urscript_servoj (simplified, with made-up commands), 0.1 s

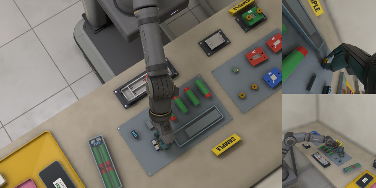R joints 25 26 1 82 -10 30 -17, 576 -247 19, -1 -34 -94, 99 -12 3, 8, tips 13 25 104, 13 55 105, 5 37 58. Torso joints 335. Base. Camera 704 -403 1230, -23 16 -96, 56 83 0
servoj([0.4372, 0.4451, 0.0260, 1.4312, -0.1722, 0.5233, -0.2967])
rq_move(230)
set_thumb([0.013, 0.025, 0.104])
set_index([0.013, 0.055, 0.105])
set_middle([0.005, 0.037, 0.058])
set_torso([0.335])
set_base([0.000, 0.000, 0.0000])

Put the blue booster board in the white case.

servoj([0.4742, 0.4076, 0.0582, 1.4001, -0.1294, 0.6000, -0.3546])
rq_move(255)
set_thumb([0.013, 0.030, 0.104])
set_index([0.013, 0.051, 0.104])
set_middle([0.005, 0.036, 0.057])
set_base([0.000, 0.000, -0.0001])
